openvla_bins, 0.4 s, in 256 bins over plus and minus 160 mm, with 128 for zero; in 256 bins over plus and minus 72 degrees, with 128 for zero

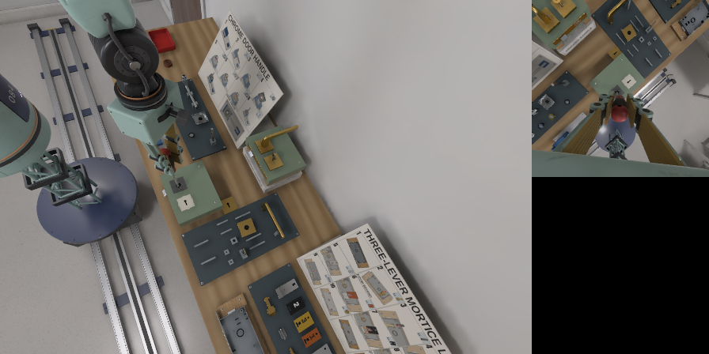R -259 -41 697, -10 50 86, -37 79 -50, 30. Base. Camera 891, 14 -39 -91

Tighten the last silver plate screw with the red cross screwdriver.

126 120 132 134 86 56 0 128 128 128
